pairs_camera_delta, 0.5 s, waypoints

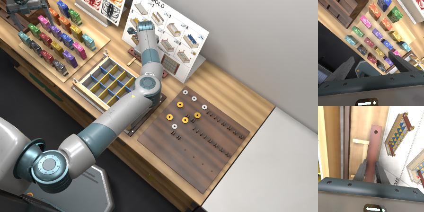R -59 -225 1584, 0 41 91, 64 -70 32, 31. L -563 -372 1431, 0 41 91, 98 -19 9, 128. Camera 1379, 0 -41 -91

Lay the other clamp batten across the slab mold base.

R: position x=-3 y=-22 z=-52 rotation rx=-0.1 ry=-0.2 rz=-0.5 grip=-31 | L: position x=+0 y=+0 z=+0 rotation rx=+0.0 ry=-0.1 rz=+0.0
